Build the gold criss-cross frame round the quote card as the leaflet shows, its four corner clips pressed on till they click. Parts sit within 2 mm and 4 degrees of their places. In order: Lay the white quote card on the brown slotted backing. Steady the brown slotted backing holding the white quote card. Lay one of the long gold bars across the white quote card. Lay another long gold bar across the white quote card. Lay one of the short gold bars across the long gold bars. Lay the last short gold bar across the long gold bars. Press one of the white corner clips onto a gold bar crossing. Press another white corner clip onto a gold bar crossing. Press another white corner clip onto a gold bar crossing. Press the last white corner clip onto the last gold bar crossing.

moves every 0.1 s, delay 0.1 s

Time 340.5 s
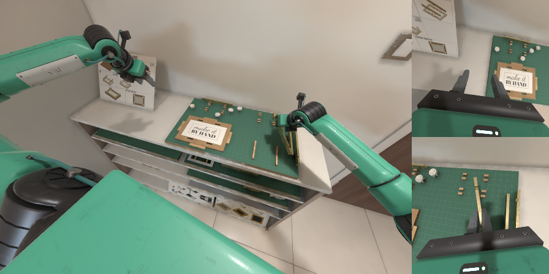C547 R588626382501579562600500497007e626597265 L438580396519582554595499467052e358548306

R466492496500489499500
R455492495500484500500
R446494494500482500500
R444496494500481500500
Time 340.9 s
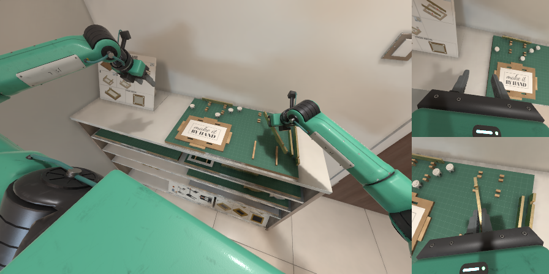C547 R573623381491578561599500515007e623597268 L438580396519582554595499467052e358548305

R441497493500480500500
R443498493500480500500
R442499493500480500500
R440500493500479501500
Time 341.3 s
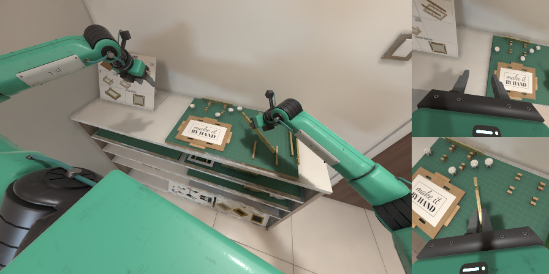C547 R548623379474579556591499542007e615597275 L438580396519582554595499467052e358548306

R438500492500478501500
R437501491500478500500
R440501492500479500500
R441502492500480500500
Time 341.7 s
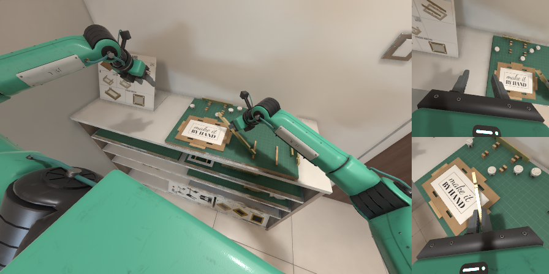C547 R522624376458579545573499568007e604597283 L438580396519582554595499467052e358548306

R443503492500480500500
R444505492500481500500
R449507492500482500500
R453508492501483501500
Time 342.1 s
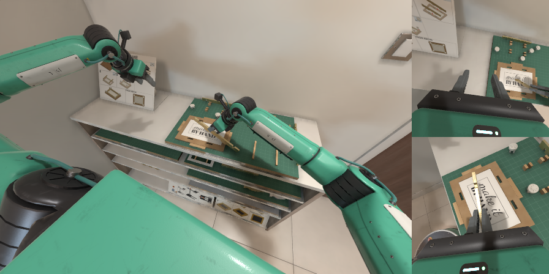C547 R498626373448579531551500586007e589597290 L438580396519582554595499467052e358548306

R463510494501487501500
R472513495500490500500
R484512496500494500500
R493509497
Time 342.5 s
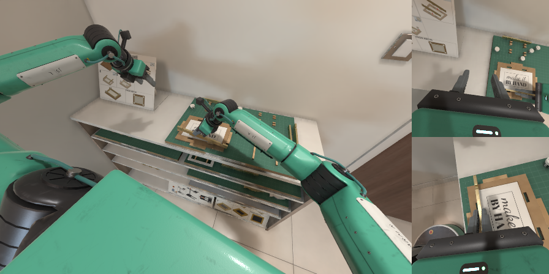C547 R484631371443579521534499594007e579598292 L438580396519582554595499467052e358548306

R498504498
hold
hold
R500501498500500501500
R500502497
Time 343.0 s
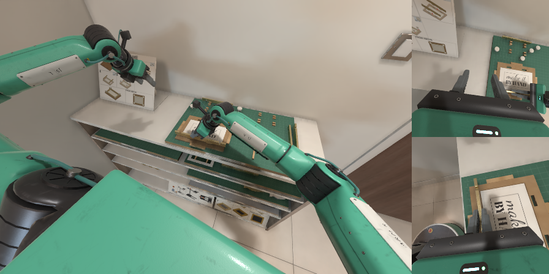C547 R483633371443579521533499594007e579599292 L438580396519582554595499467052e358548306

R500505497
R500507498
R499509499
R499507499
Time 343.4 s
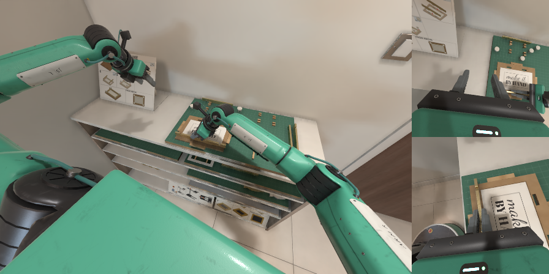C547 R483635370442579521533500594007e579600292 L438580396519582554595499467052e358548306

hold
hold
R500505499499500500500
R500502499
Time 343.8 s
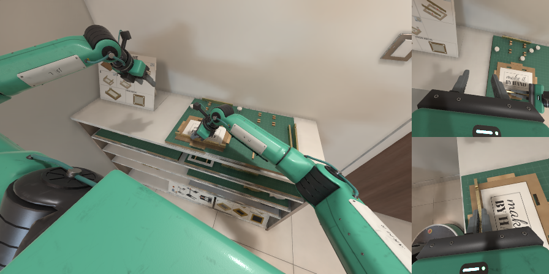C547 R483635371442578521533499594007e579600292 L438580396519582554595499467052e358548306

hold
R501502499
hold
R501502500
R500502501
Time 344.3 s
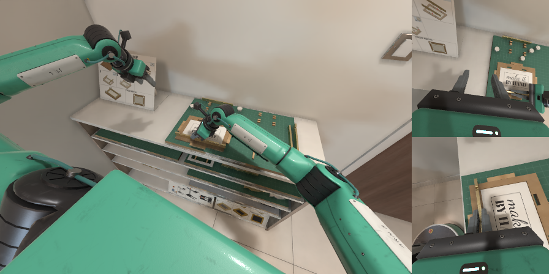C547 R483635371441578521533500594007e579600292 L438580396519582554595499467052e358548306

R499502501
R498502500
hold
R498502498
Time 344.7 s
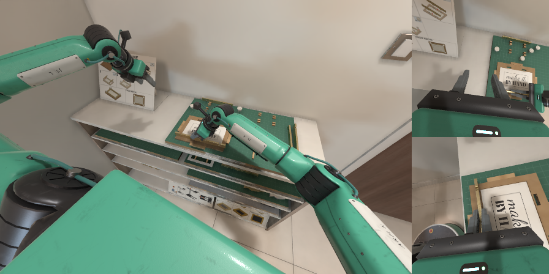C547 R482635371442579520533500594007e578600292 L438580396519582554595499467052e358548306

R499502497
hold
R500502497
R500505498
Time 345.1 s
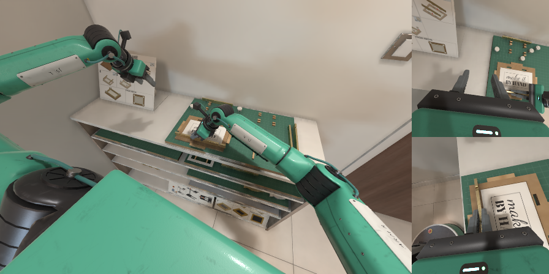C547 R483635370442579521533499594007e579600291 L438580396519582554595499467052e358548306

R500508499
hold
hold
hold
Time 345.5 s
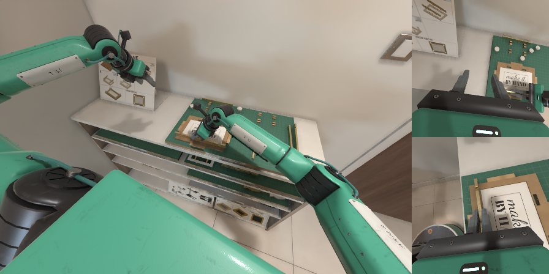C547 R483635371441578521533499594007e579600292 L438580396519582554595499467052e358548306

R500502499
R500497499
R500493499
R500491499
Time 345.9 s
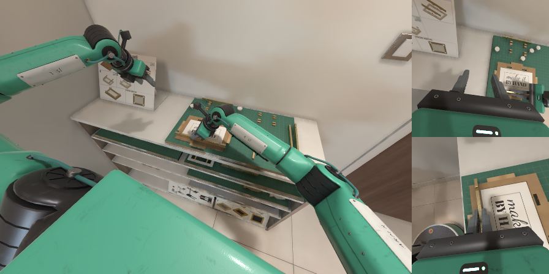C547 R483634370442579520533500594007e579599292 L438580396519582554595499467052e358548306

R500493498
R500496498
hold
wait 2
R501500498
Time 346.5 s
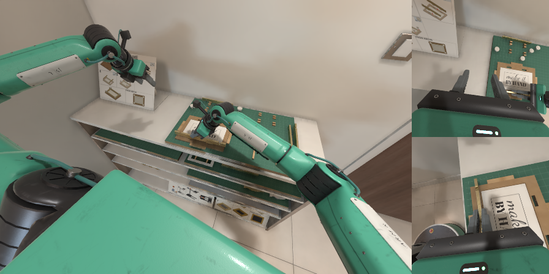C547 R482632370442579520533500594007e579599292 L438580396519582554595499467052e358548306

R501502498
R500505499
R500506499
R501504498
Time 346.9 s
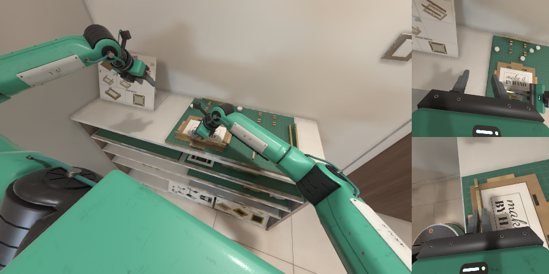C547 R483634370442579520533500594007e579600292 L438580396519582554595499467052e358548306

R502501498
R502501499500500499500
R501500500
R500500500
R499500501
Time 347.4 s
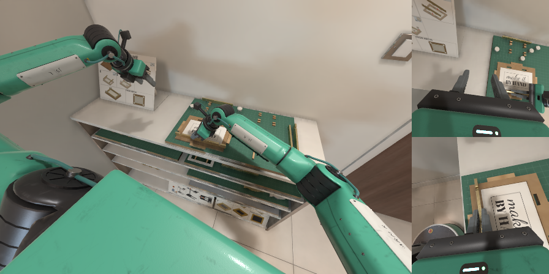C547 R483635371442579520533500594007e579600292 L438580396519582554595499467052e358548306

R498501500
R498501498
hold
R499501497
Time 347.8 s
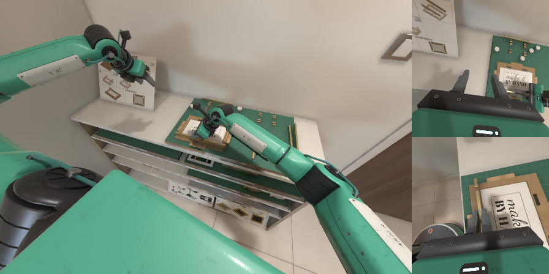C547 R482635371442579521533499594007e578600292 L438580396519582554595499467052e358548306

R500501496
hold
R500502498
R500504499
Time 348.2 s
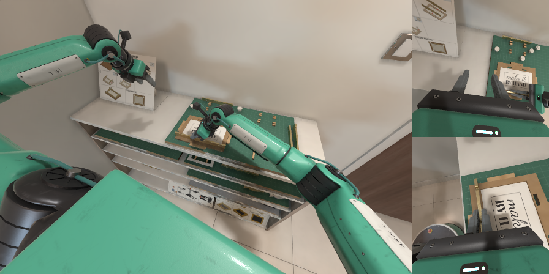C547 R483635370442579521533499594007e579600291 L438580396519582554595499467052e358548306

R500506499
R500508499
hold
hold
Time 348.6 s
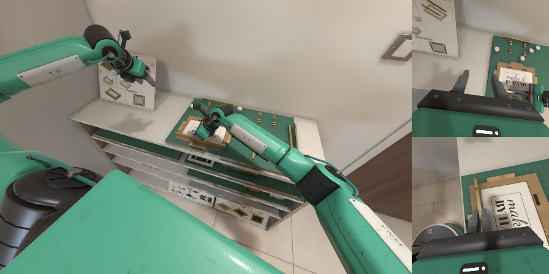C547 R482635371442578521533499594007e579600292 L438580396519582554595499467052e358548306

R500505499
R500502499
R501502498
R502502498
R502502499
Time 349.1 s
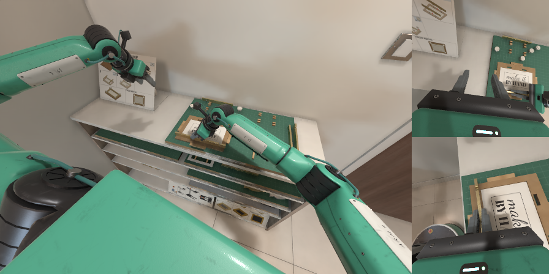C547 R483635370442578521533499594007e579600291 L438580396519582554595499467052e358548306

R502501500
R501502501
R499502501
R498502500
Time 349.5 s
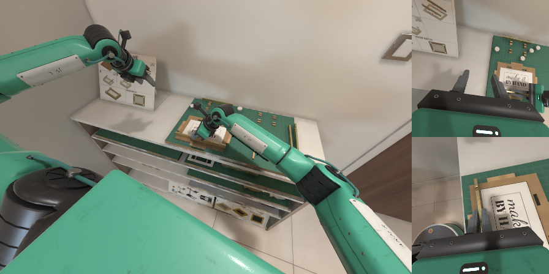C547 R483635371441579520533500594007e579600292 L438580396519582554595499467052e358548306

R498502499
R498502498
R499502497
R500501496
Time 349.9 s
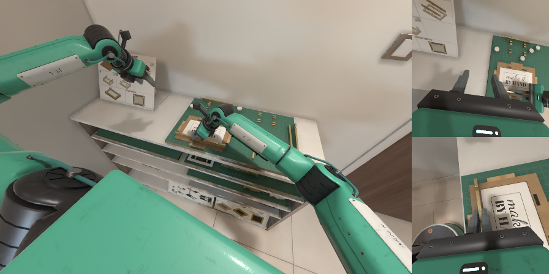C547 R482635371442579521533499594007e579600292 L438580396519582554595499467052e358548306

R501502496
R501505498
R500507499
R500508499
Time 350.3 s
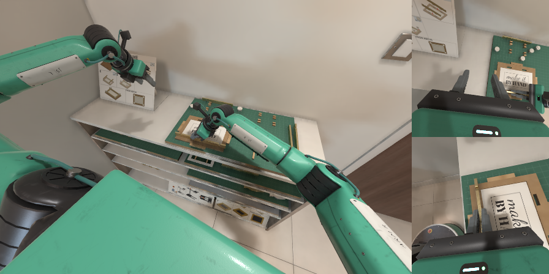C547 R483635370442579521533499594007e579600292 L438580396519582554595499467052e358548306

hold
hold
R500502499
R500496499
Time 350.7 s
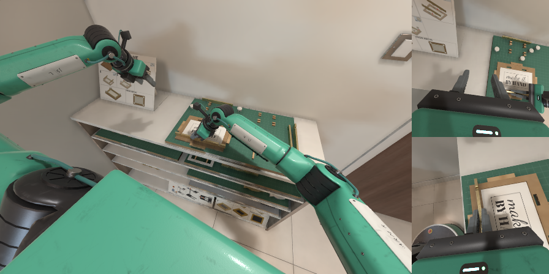C547 R482635371442578521533499594007e579600292 L438580396519582554595499467052e358548306

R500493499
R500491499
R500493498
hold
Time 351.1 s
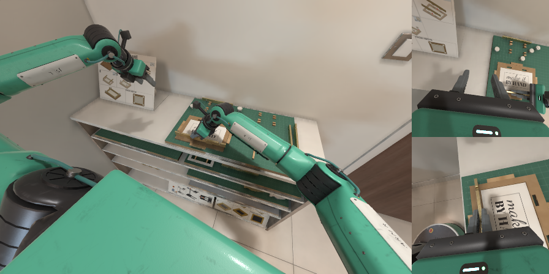C547 R482633370442579520533500594007e579598292 L438580396519582554595499467052e358548306

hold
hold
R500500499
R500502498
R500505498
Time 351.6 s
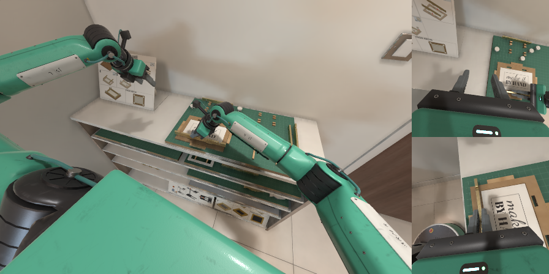C547 R482633370442579520533500594007e579599292 L438580396519582554595499467052e358548306

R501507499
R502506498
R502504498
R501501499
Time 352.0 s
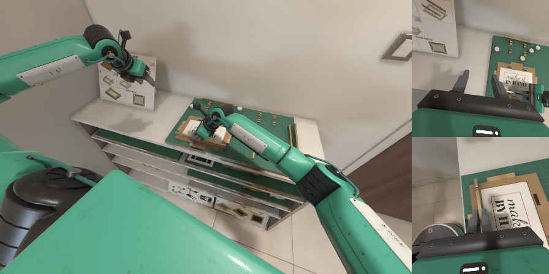C547 R483635370442579521533500594007e579600292 L438580396519582554595499467052e358548306

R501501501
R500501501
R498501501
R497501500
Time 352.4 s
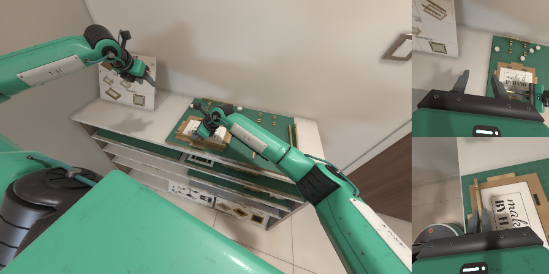C547 R483635371442579520533500594007e579599292 L438580396519582554595499467052e358548306

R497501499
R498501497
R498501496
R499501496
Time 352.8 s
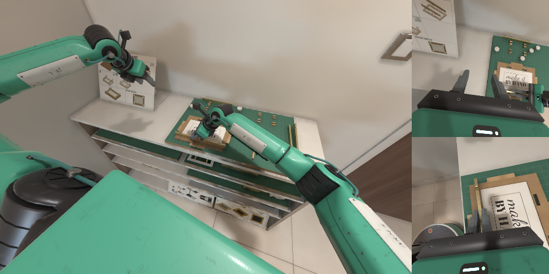C547 R482635371442579521533499594007e579599292 L438580396519582554595499467052e358548306

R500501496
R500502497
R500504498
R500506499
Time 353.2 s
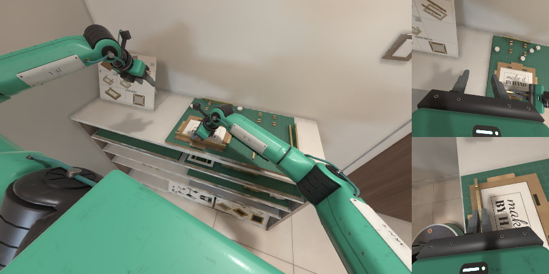C547 R483635370442579521533499594007e579599292 L438580396519582554595499467052e358548306

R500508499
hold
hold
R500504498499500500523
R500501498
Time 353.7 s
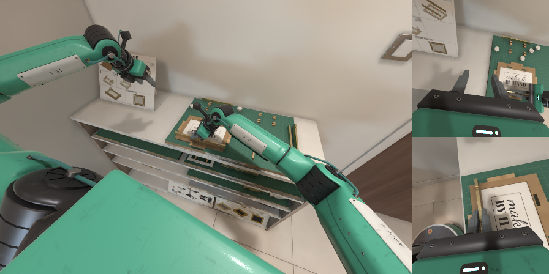C547 R482635371442578521533499594007e579600292 L438580396519582554595499467052e358548306

R500499498
hold
hold
hold
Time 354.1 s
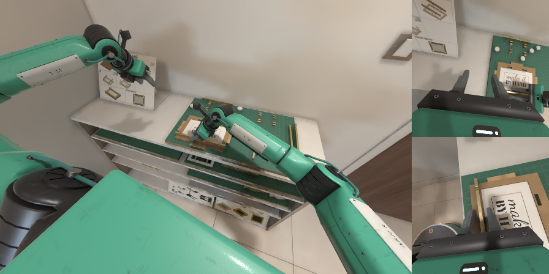C547 R482635370442579520533500594030e579600292 L438580396519582554595499467052e358548306

hold
hold
R501494499 L510501497500500500460
R503488498501501500500 L522503495
R512481496501503500500e511497498 L537507493
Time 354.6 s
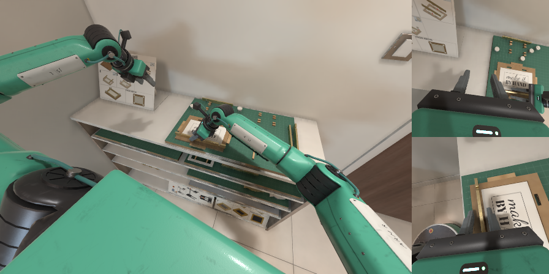C547 R483633370442579520533500594030e580599292 L441581395519582554595499467027e360552309

R524478493500506499500 L549510491
R540479489499509499500 L557512490
R550482486500511500500 L560512489501500500500
R555485484500512500500 L560511489
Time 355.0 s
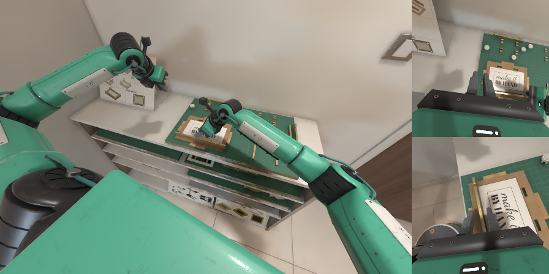C547 R495626367445579526543499590030e595597287 L461586392519582554595499467012e375577329

R554488483500512500500 L558511489
R555489483499512499500 L558513489
R559490483499513499522 L562514488
R561490483500513500500 L563514489
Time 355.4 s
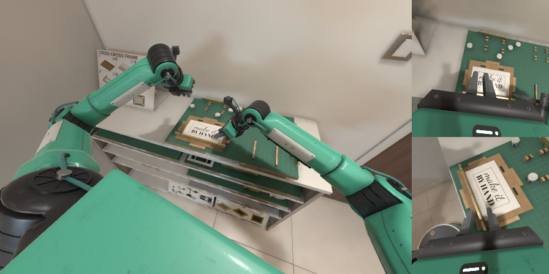C547 R518621361451580536558499581033e613596277 L485591388519581555595499468012e398591344

R562491482500514500500 L564514488e557512524
R560491482499514500500 L562513488e551500521
R557491483499513499500 L558512489501500500500e546491519
R558492482499513499500 L557513490e546492516
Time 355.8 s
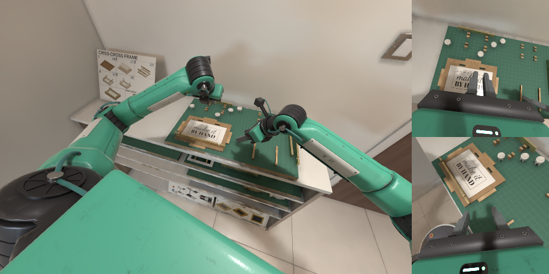C547 R543617354459580545574500568052e629595262 L511597384519581555595500468012e420593353

R561493481499514499500 L559514489e550492514
R562492482500514500500 L561514489e554496510
R560493483500513500500 L562514488e554492508
R559493483499513500500 L558513489e551491505
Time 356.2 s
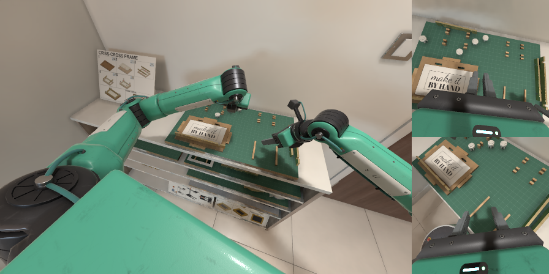C547 R568614347469580552585499552052e641592245 L536604381519581555595500468012e442589358

R560493481499514499500 L555513490501501499500
R561492481499514499500 L556514490
R561493482499513500500 L559515489e555498493
R559493483500513500500 L560516490e555490492
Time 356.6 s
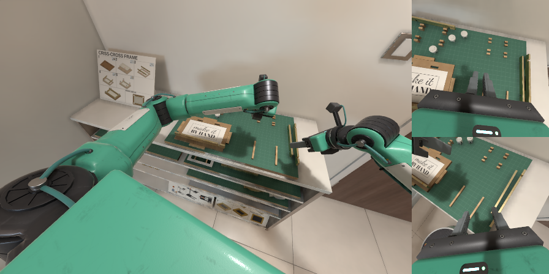C547 R593611340480581556594500534052e649588228 L560610377519581556594500467012e464588357

R558494483500513499500 L560517490e556494487
R554494483499513499500 L555516490e552500483
R553494484499512500500 L552516491500500499500
R546494485500511500500 L549516492
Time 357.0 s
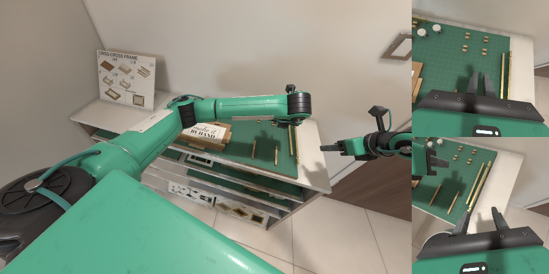C547 R618609333491581558599500516052e652584213 L585617373519581556595500467012e486586351

R538495488500509499500 L545517492
R527496491499507499500 L538516493
R516497495499504500500 L529515495
R506498498500502500500 L519513497
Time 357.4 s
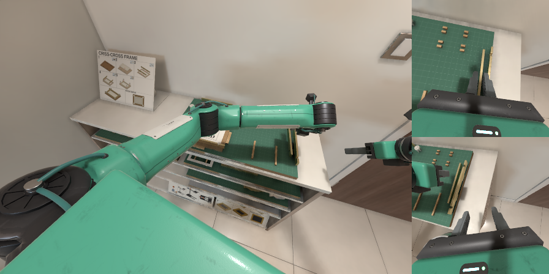C547 R632608329498582558600500504052e653582207 L603624370519581556595500468012e501586342

L511509498e512498491
L504504499e506497496
L500500500e503497499
Le501501499
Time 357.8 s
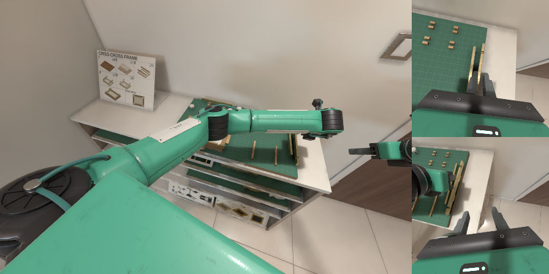C547 R634608328498581558600500503052e653582207 L608627369519581556595500468012e504586340

hold
R499498499
L498499499501500500500
hold
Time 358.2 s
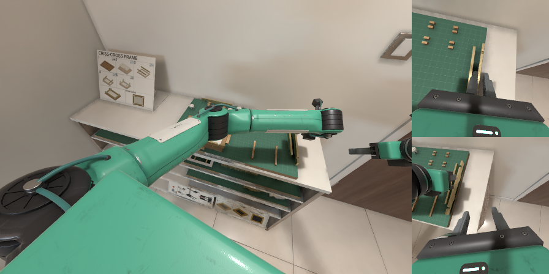C547 R634608328498581558600500503052e653582207 L608627369520581556595499468012e504586340

R498499500 L499499500
R497498500
hold
hold
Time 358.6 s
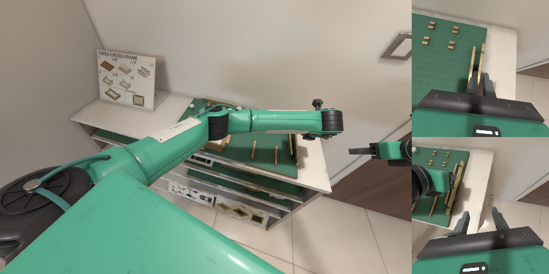C547 R633607328498581558600500503052e653582207 L608627369519580556595500468012e504586340

R499499500
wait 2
L498499499
hold
L497499500
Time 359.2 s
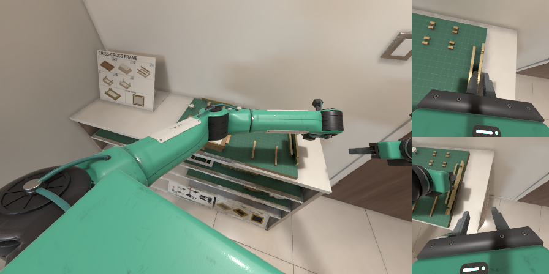C547 R633607328498581558600500503052e653582207 L608627369519580556595500467012e504586340

L497499500
hold
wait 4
L497498500
hold
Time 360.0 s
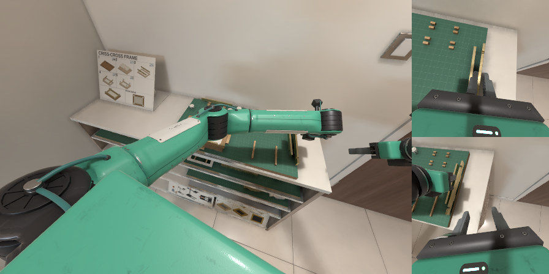C547 R634607328498581558600500503052e653582207 L608627369519580556595500467012e504586340

hold
hold
hold
L499499500499501500500
hold
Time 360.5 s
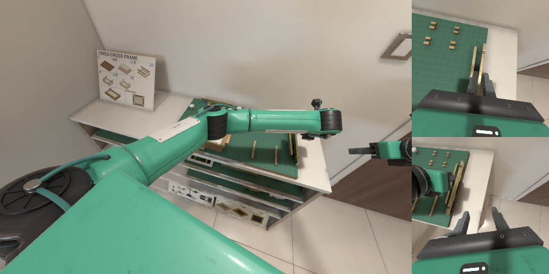C547 R634607328498581558600500503052e653582207 L607627369520581556594500467012e503586341

L499499500
hold
L499499499
L499499499
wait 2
L500505502
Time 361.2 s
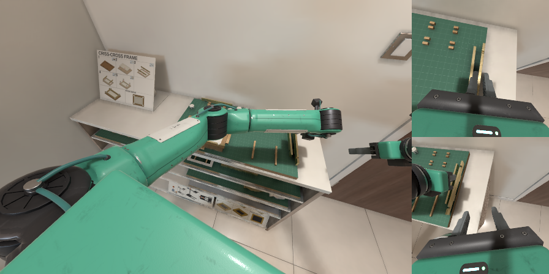C547 R634607328498581558600500503052e653582207 L608627369520581555594500467012e503586340

L501511504
L501516506
L501517506501500499500
L500515505
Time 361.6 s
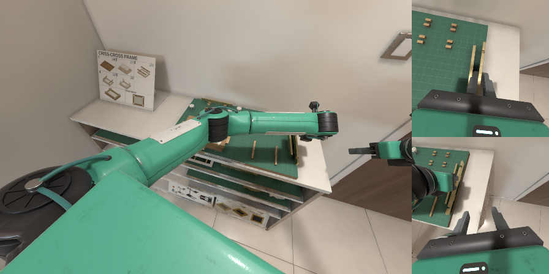C547 R634607328498581558600500503052e653582207 L609634372520581556594500467012e504588339

L500510503e504500497
L499505501e504496499
Le503498499
hold
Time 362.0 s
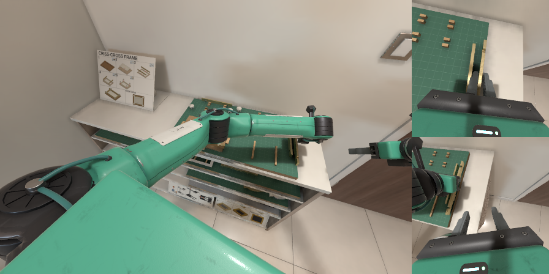C547 R633607328498581558600500503052e653582207 L609637373520580556594499467012e505588339

L499498500500500500488
hold
hold
hold
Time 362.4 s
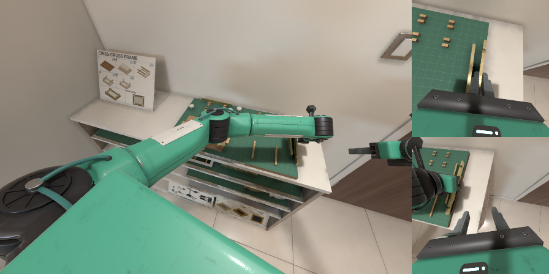C547 R633607328498581558600500503052e653582207 L609637373520580556594500467007e505588339

L498498500
L498494500
L498489499
L499482499
L499477499
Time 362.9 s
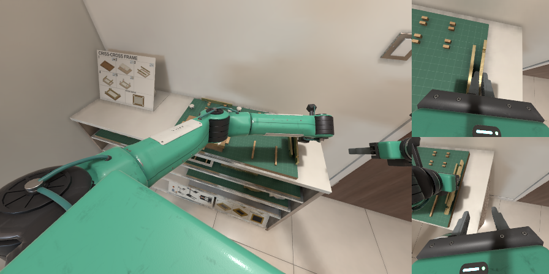C547 R634607328498581558600500503052e653582207 L609634373520580556594500467007e504586339

L499479499
L498485500
L498492500
hold
